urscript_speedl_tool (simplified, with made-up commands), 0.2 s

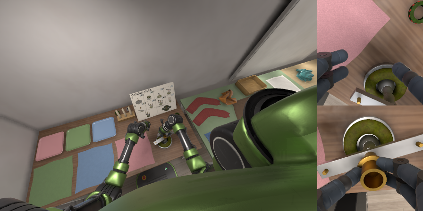R 47 899 287, 4 100 2, 93 -4 35, 18, tips 0 -17 144, 12 16 145, -12 21 146. L -105 906 310, 0 100 0, 54 0 84, 55, tips 0 37 145, 12 -36 146, -12 -35 146. Base. Head -20 58. Camera 1073, 0 85 53, 100 0 0

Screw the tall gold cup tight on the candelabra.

right: speedl(in_tool([0.001, 0.000, 0.005, 0.02, -0.02, 0.39]), a=5)
right: rq_move(248)
right: set_thumb([0.000, 0.000, 0.000])
right: set_index([0.000, 0.000, 0.000])
right: set_middle([0.000, 0.000, 0.000])
left: speedl(in_tool([0.000, 0.000, 0.000, 0.00, 0.00, 0.00]), a=5)
left: rq_move(143)
left: set_thumb([0.000, 0.000, 0.000])
left: set_index([0.000, 0.000, 0.000])
left: set_middle([0.000, 0.000, 0.000])
set_base([0.000, 0.000, 0.00])
set_head([0.00, 0.00])
